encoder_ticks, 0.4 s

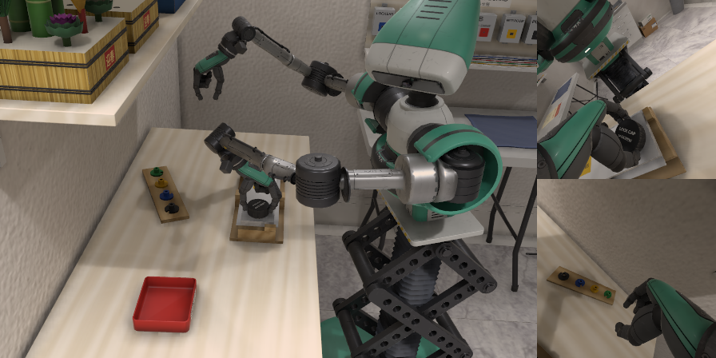R joints 68 67 -28 100 69 -89 20, 542 -381 273, 1 1 -100, 100 1 1, 17, tips 15 24 124, 15 68 126, 6 43 74, -10 40 66, -21 39 60. L joints 94 -2 -94 59 119 -106 -123, 426 -63 80, 1 0 -100, 99 -11 1, 51, tips 15 -14 124, 24 -79 125, 7 -80 125, -10 -40 64, -22 -39 58. Torso joints 230. Base. Camera 613 1098 864, -15 -85 -51, -99 15 4
2820,2808,1725,3181,2834,1035,2273,17,15,24,124,15,68,126,6,43,74,-10,40,66,-21,39,60,3121,2028,984,2716,3400,843,653,51,15,-14,124,24,-79,125,7,-80,125,-10,-40,64,-22,-39,58,230,0,0,2048

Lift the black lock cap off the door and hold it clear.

2819,2808,1725,3181,2834,1036,2273,17,15,24,124,15,69,126,6,43,74,-10,41,66,-21,39,60,3107,2222,1006,2931,3440,1144,1104,35,17,-47,116,22,-63,122,5,-62,120,-10,-40,60,-21,-40,55,230,0,0,2048
